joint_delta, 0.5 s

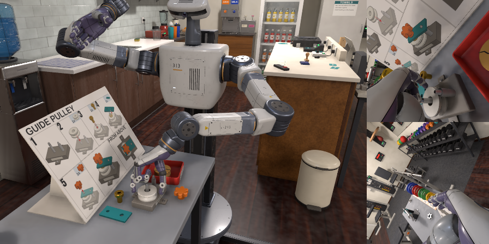R joints 115 51 -67 120 -116 92 -16, 536 -161 485, 76 62 -20, 52 -77 -38, 96, tips 15 -12 123, 21 106 124, 4 106 125, -13 107 122, -28 104 102. L joints 72 31 -75 87 71 -52 -30, 650 53 45, 38 9 -92, -23 97 0, 45, tips 15 -5 124, 15 -88 126, 6 -43 73, -10 -40 65, -22 -40 58. Torso joints 617. Camera 1271 385 553, -87 -31 -39, -33 94 0

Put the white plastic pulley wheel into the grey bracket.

R499501500499500499499500 L532448511456519470488482t499488500i500512500m500500501r500500500l500501502
